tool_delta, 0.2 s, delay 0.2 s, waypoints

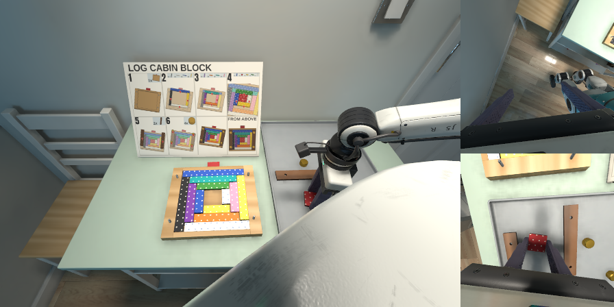R 238 504 286, 0 100 0, 20 0 98, 46. L -439 218 -149, 0 100 0, 82 0 57, 128. Base. Head -34 48. Camera 525, 0 74 67, 100 0 0

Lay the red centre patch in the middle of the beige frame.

R510498460500500500490 L500500500 B500500499 E500500
